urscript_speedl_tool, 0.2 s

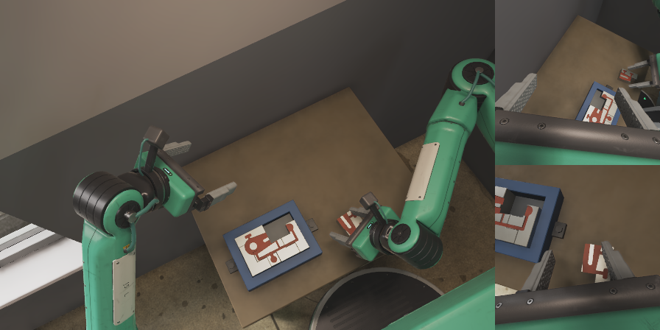R 133 901 218, -46 80 39, 66 1 75, 66. L -142 640 264, 49 70 51, 72 1 -70, 110. Camera 981, -10 92 38, 99 10 0

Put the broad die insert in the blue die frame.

speedl(in_tool([-0.055, 0.071, -0.037, -0.44, -0.09, 0.60]), a=5) # right
rq_move(102) # right
speedl(in_tool([0.000, 0.000, 0.000, 0.00, 0.00, 0.00]), a=5) # left
rq_move(0) # left
